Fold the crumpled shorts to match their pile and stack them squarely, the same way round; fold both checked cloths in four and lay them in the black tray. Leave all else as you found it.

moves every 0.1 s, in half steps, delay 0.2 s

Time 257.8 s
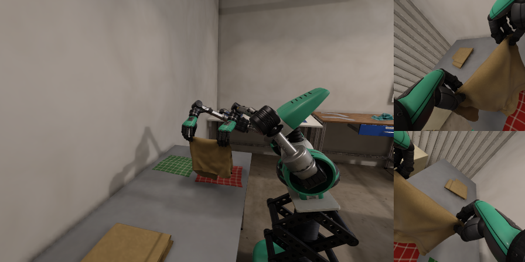C517 R486593531497600492459491409004t516540623i523559626m503559625r487554622l472554609e568583569 L529594507494600493569509572003t518459623i523441626m504442625r487445622l472446609e563546445

hold
hold
hold
hold
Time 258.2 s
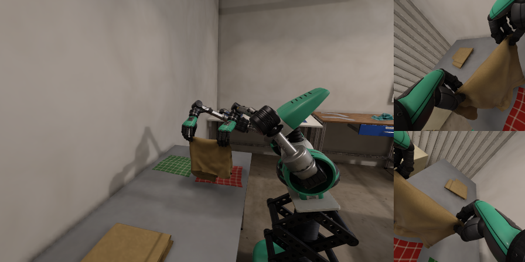C517 R486593531497600492459491409004t516540623i523559626m503559625r487554622l472554609e568583569 L529594507494600493569509572003t518459623i523441626m504442625r487445622l472446609e563546445

hold
hold
hold
hold
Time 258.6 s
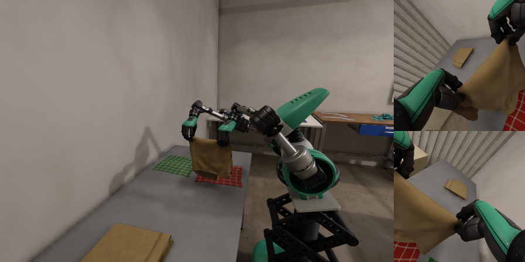C517 R486593531496600492459491409004t516540623i523559626m503559625r487554622l472554609e568583569 L529594507494600493569509572003t518459623i523441626m504442625r487445622l472446609e563546445

hold
hold
hold
hold
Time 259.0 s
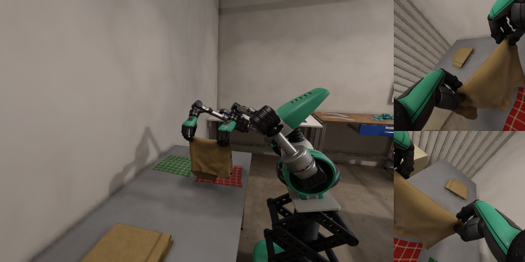C517 R486593531496600492459491409004t516540623i523559626m503559625r487554622l472554609e568583569 L529594507494600493569509572003t518459623i523441626m504442625r487445622l472446609e563546445

hold
hold
R505494502500506500500 L500494494500506500500
R511490506500512500500 L497492488500512500500
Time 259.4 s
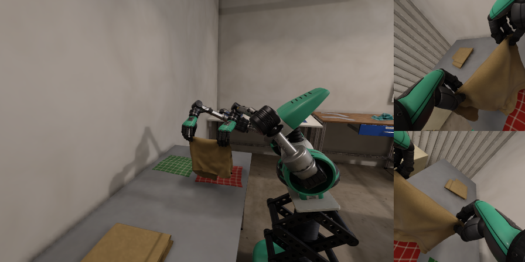C517 R486593531496600492459491409004t516540623i523559626m503559625r487554622l472554609e568583569 L529594507494600493569509572003t518459623i523441626m504442625r487445622l472446609e563546445

R517486510500520500500 L495486478500520500500
R522484513500526500500 L493484473500526500500
R526484511500530500500 L492482471500530500500
R526484511500530500500 L491482471500530500500
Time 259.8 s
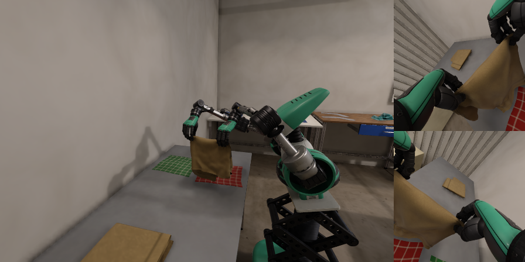C517 R487592532496600493452492412004t516540623i523559626m503559625r487554622l472554609e570584574 L528593505494600493574509566003t518459623i523441626m504442625r487445622l472446609e562545441

R526484511497530499500e532492541 L491484471500530500500
R528484510497528499500 L490486474502530499500
R528486506500528500500 L490488476500530500500
R527488504500530500500 L490488476500530500500e502506447
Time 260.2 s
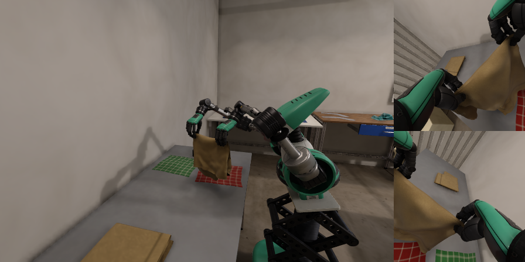C517 R492589535494600493435491424004t516540623i523559626m503559625r487554622l472554609e577584583 L526589499492600495587509549003t518460623i523441626m504442625r487445622l472446609e561545430

R529490501500530500500 L491490478500530500500
R529492501500530500500 L492492480500528500500
R530492499500528500500 L493494481500528500500
R529494497499530498500 L491494482500530500500
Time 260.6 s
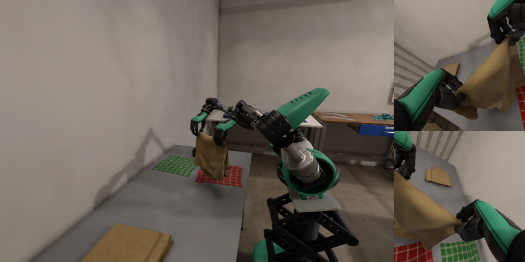C517 R497587536493600494421491439004t515540623i523559626m503559625r487554622l472554609e583582590 L524587495492600497595509530003t518459623i523441626m504442625r487446622l472446609e561546419

R530496494501530497500 L491496482502530499500
R532494494502530499500 L489496483500530500500
R534496493500528500500e522482511 L490496485500530500500
R535494495500528500500 L490496487500530500500e485536463
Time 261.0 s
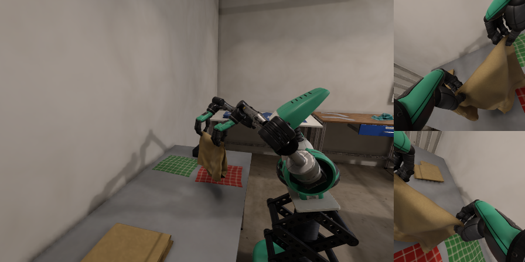C517 R503586535492600496410491457004t515540623i523559626m503559625r487554622l472554609e587581593 L522587491491600499599509510003t518459623i523441626m504442625r487446622l472446609e561550410

R536496494499530498500 L490496487500530500500
R536498494499530498500 L488498486499530498500
R536496492500530500500 L486496486502530499500
R539496491502530499500 L487496488502528499500
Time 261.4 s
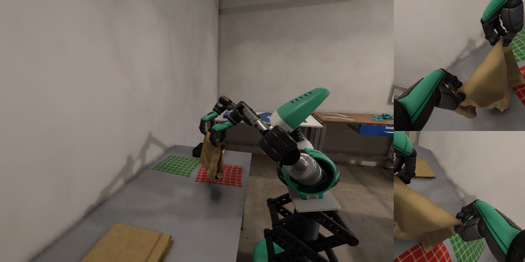C517 R510586534491600498403491476003t515540623i523559626m503559625r487554622l472554609e591578595 L520586488491600500599509489003t518459623i523441626m504442624r487446622l472446609e558556402

R541496490502530499500 L489496489500528500500
R542496492499528498500 L487496490500530500500
R540498492499528498500e511476496 L486498493500530500500
R540498492499528498500e510474494 L486498493502528499500
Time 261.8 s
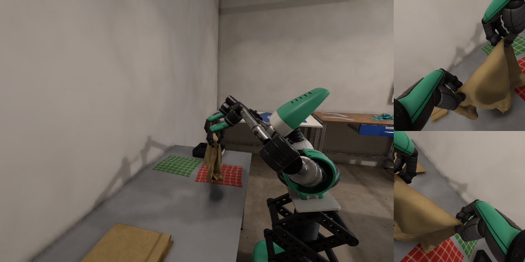C517 R517585533491600500400491497003t515540623i523559625m503559625r487554622l472554609e594575596 L517586486492600502595509469003t518459623i524441626m504442624r487446622l472446609e558561396

R536498492502524499500e503480492 L491498495500524500500
R527496493502518499500 L494498496500518500500
R516498496500510500500 L497498499
hold
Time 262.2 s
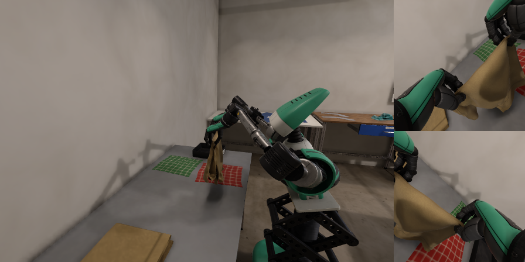C517 R525585531491600501402491516003t515540623i523559625m503559625r487554622l472554609e596571595 L514586484492600504587509452003t518459623i524441626m504442624r487446622l472446609e558566391

hold
hold
hold
hold
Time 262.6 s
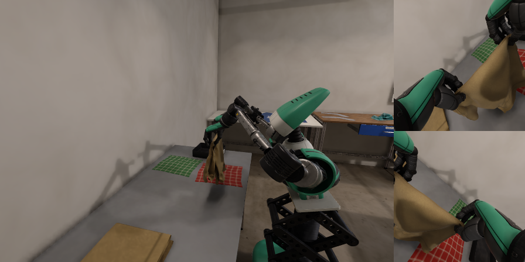C517 R527585531491600501403491520003t514540623i523559625m503559625r487554622l472554609e596571595 L513586484493600504585509448003t518459623i524441626m504442624r487446622l472446609e558567391

hold
L503498501500502500500
hold
L502498499
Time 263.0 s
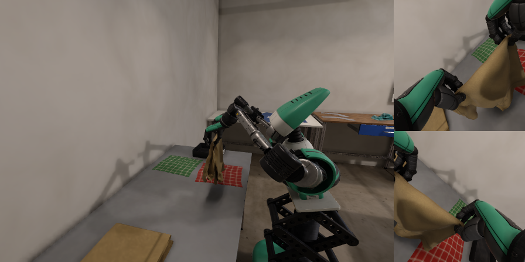C517 R527585531491600501402491520003t514540623i523559625m503559625r487554622l472554609e595571595 L513586484493600504585509448003t518459623i524441626m504442624r487446622l472446609e558567391

hold
hold
hold
hold
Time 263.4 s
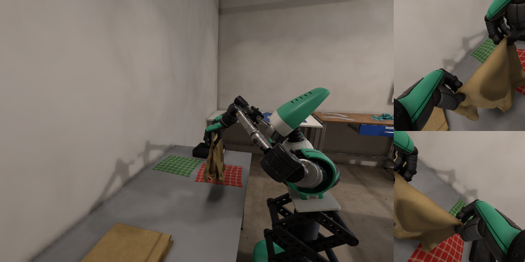C517 R527585531491600501402491520003t514540623i523559625m503559625r487554622l472554609e595571595 L514586484493600504585509448003t518459623i524441626m504442624r487446622l472446609e558567391

B501503500
B503510500
B506518500
B509527500
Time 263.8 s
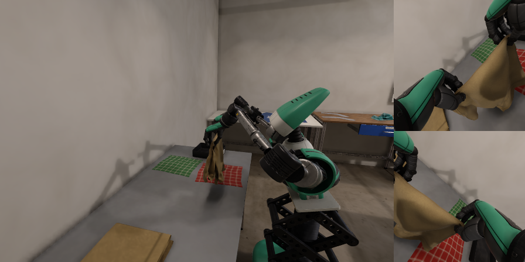C517 R527585531491600501402491520003t514540623i523559625m503559625r487554622l472554609e595571594 L514586484493600504585509448003t518459623i524441626m504442624r487446622l472446609e558567391

B512534500
B515541500
B517547500
B519554500
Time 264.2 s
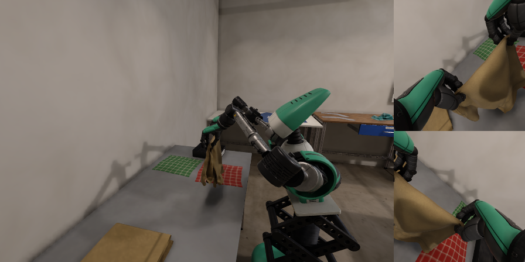C517 R522585522491600501402491520003t514540623i523559625m503559625r487554622l472554609e590571586 L509585476492600504585509448003t518459623i524441626m504442624r487446622l472446609e552567382

B520559500
B522564500
B523567500
B525570500
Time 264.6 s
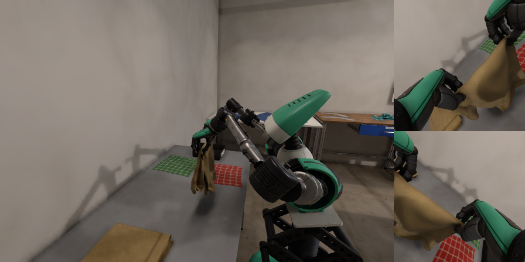C517 R510585504491600501402491520003t514540623i523559625m503559625r487554622l472554609e578571567 L497585457492600504585509448003t518459623i524441626m504442624r487446622l472446609e541567363

B525571500
B526573500
B525573500
B525572500
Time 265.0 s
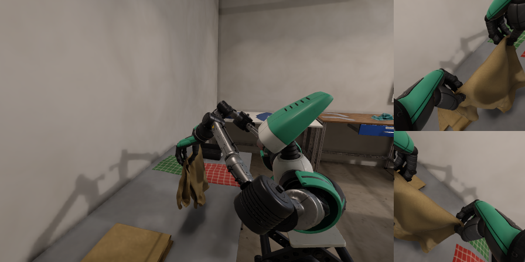C517 R495585478491600501402491520003t514540623i523559625m503559625r487554622l472554609e563571542 L481586432493600504585509448003t518459623i524441626m504442624r487446622l472446609e525567338

B524570500
B524567500
B522563500
B521559500
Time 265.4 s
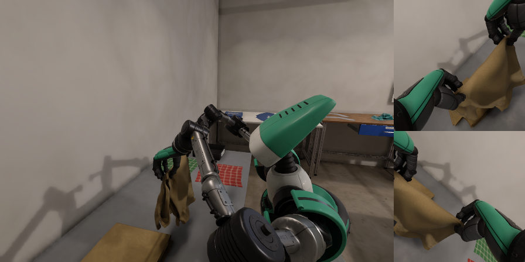C517 R478585452491600501402491520003t514540623i523559625m503559625r487554622l472554609e547571516 L465586405493600504585509448003t518459623i524441626m504442624r487446622l472446609e509567312

B519554500
B517548500
B514541500
B511533500
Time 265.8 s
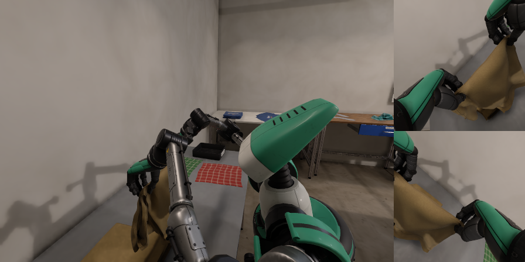C517 R465585430491600501402491520003t514540623i523559625m503559625r487554622l472554609e533571494 L451586383493600505585509448003t518459623i524441626m504442624r487446622l472446609e496567290

B509526500
B506518500
B504510500
hold
